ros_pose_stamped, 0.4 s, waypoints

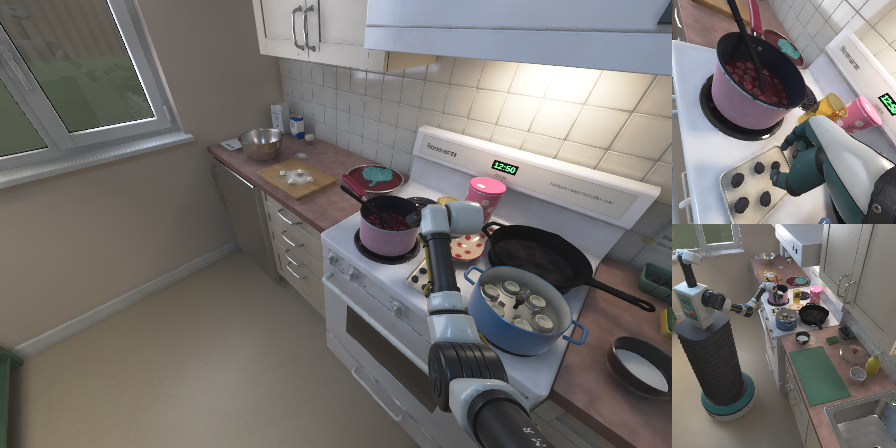R 653 -255 1022, 0 0 -100, 100 -9 0, 19, tips 15 23 124, 15 71 126, 7 43 74, -10 40 66, -21 39 60. Base. Head 2 38. Camera 79 0 1564, 79 3 -62, 3 -100 0
pose: {position: {x: 0.6534, y: -0.2552, z: 1.0223}, orientation: {x: -0.737, y: -0.676, z: 0.001, w: 0.002}}
gripper: {position: 0.0190}
thumb: {thumb_x: 0.0149, thumb_y: 0.0231, thumb_z: 0.1242}
index: {index_x: 0.0154, index_y: 0.0710, index_z: 0.1258}
middle: {middle_x: 0.0065, middle_y: 0.0433, middle_z: 0.0740}
ring: {ring_x: -0.0098, ring_y: 0.0400, ring_z: 0.0658}
little: {little_x: -0.0215, little_y: 0.0392, little_z: 0.0597}
base: {forward: 0.0000, left: 0.0000, turn_left: 0.000}
head: {pan: 0.034, tilt: 0.664}

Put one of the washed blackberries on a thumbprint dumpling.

pose: {position: {x: 0.6539, y: -0.2577, z: 0.9357}, orientation: {x: -0.737, y: -0.676, z: 0.000, w: 0.001}}
thumb: {thumb_x: 0.0151, thumb_y: 0.0230, thumb_z: 0.1242}
index: {index_x: 0.0155, index_y: 0.0702, index_z: 0.1257}
middle: {middle_x: 0.0065, middle_y: 0.0434, middle_z: 0.0742}
little: {little_x: -0.0213, little_y: 0.0392, little_z: 0.0598}
base: {forward: 0.0001, left: 0.0000, turn_left: 0.000}
